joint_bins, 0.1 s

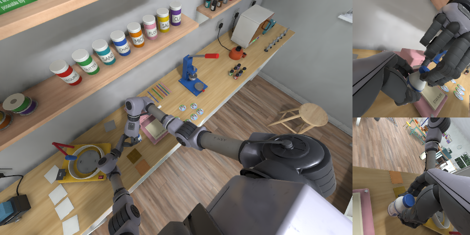R joints 37 -9 48 -149 101 52, 507 13 961, 10 16 -98, -67 74 5, 43, tips 14 18 124, 23 77 126, 5 75 126, -11 41 61, -27 38 55. L joints 22 2 37 -97 64 134, 515 27 912, -29 -83 -47, -93 36 -6, 37, tips 15 -19 124, 23 -72 125, 5 -71 125, -13 -68 122, -34 -75 109. Torso joints 682. Base. Camera 202 -39 1691, 28 -26 -92, -68 -73 0

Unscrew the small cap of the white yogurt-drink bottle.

118 130 142 136 118 152 112 129 128 128 128 128 128 128 128 128 128 128 128 128 128 128 118 126 141 133 116 129 58 128 128 128 128 128 128 128 128 128 128 128 128 128 128 128 128 128 128 128
